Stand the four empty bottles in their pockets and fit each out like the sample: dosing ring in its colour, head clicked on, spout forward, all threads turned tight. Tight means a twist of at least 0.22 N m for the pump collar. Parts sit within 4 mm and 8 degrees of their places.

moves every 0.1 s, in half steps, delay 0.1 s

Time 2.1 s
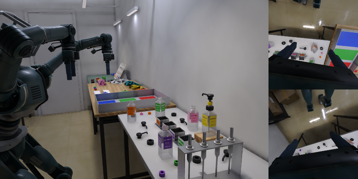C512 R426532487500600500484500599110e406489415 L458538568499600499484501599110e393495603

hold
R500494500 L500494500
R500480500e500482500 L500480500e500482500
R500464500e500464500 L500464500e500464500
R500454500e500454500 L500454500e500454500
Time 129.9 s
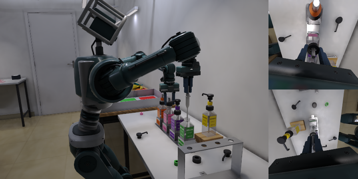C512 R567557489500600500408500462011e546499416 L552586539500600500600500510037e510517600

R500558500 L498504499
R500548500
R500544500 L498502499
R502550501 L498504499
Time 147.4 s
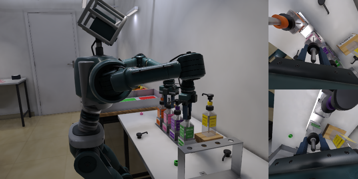C512 R567588489500600500560500580037e551515417 L551589539500600500577500436036e511521600

R500502500500544500500 L500500500500576500500
R500502500500572500500 L502500501502606501500
R500502500500594500500e499490502 L500500500502616501500
R500502500500606500500 L500500500502618501500
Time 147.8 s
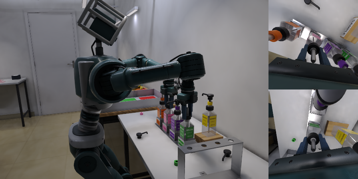C512 R567588489500600500581500559037e551515417 L551589539500600500540500409036e511522600

R500502500500608500500 L500500500500618500500
R500502500500610500500 L500500500502616501500
R500502500500610500500e499492502 L500500500502618501500
R500502500500610500500 L500500500502618501500
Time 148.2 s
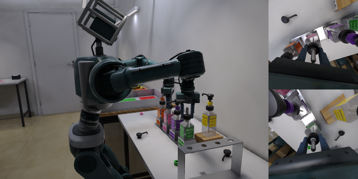C512 R567588489500600500599500484037e551513418 L551590539500600500457500410036e511523601

R500502500500610500500e498488504 L500502500502618501500
R500502500500610500500 L500502500502618501500
R500502500500610500500 L500502500502618501500
R500502500500610500500e498488504 L500502500502618501500
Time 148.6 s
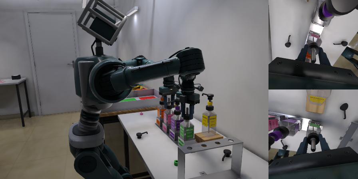C512 R567588489500600500557500418037e551511419 L551590539500600500403500474036e511524601

R500502500500610500500 L500502500502618501500
R499502502500610500500 L499502502502618501500
R499502502500608500500 L499502502502616501500e500500500
R499504502500610500500 L500502500502618501500
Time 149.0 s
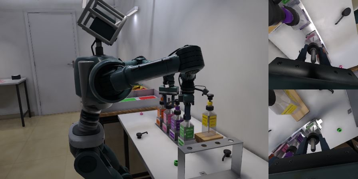C512 R567588489500600500481500402037e551509419 L551590539500600500417500556036e511525601

R499504502500610500500e497486505 L500502500502618501500
R499504502500610500500 L500502500502618501500
R499504502500610500500 L500502500502618501500
R500502500502582501500 L500502500502618501500
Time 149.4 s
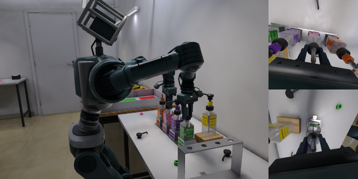C512 R567589489500600500416500446037e550506421 L551590539500600500489500599036e511526601

R500502500502540501500 L500502500502618501500e500496500
L500502500502588501500
R499502502 L499502502502542501500
hold
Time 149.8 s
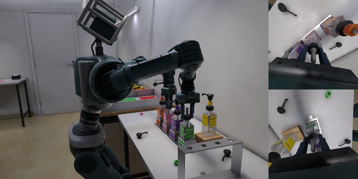C512 R567589489500600500402500480037e550505421 L551590538500600500562500578036e511526601

hold
R500500500500500500500
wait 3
R500500500500500500511 L500502500500500500512
hold
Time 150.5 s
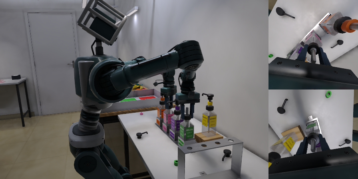C512 R567589489500600500402500480037e550505421 L551590538500600500566500575036e511526601

hold
hold
L502498501502494501500
L502498501500456500500
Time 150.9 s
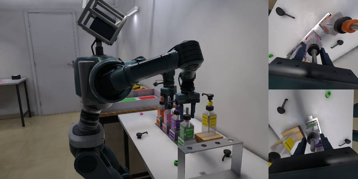C512 R567589489500600500402500480048e550505421 L551590539500600500566500575048e511526601

R502500501500494500500 L500498500498412499500
R499500502500456500500 L498500499498390499500
R499500502500410500500 L500500500498384499500
R500500500500386500500 L500500500498382499500e501496498
